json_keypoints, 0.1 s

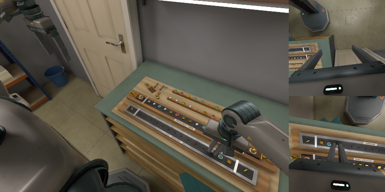R 427 -378 61, 0 0 -100, 8 100 0, 13. L 401 397 334, 0 0 -100, 0 100 0, 128. Base. Camera 118 -285 666, 54 39 -74, 51 -86 -8
{"right": {"points": [426.7, -378.1, 181.3, 425.3, -394.3, 61.3, 427.7, -361.8, 61.3]}, "left": {"points": [401.9, 397.2, 453.9, 401.6, 470.9, 333.7, 401.4, 322.9, 334.1]}, "base": [0.0, 0.0, 0.000]}

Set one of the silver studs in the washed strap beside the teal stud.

{"right": {"points": [426.3, -378.2, 173.5, 425.7, -388.1, 53.5, 427.2, -368.0, 53.5]}, "left": {"points": [401.5, 397.5, 454.0, 401.3, 471.0, 333.7, 401.1, 323.0, 334.3]}}
